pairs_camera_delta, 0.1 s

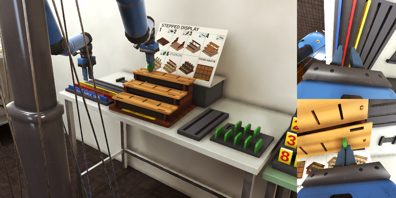R 13 -190 1564, 9 85 52, -83 -22 51, 7. L -348 -123 1666, 0 92 39, 63 -30 71, 27. Base. Camera 636, 0 -92 -39

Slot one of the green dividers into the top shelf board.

R: position x=+0 y=+2 z=+1 grip=-7 | base forward=+0 left=+0 turn_left=+0.0
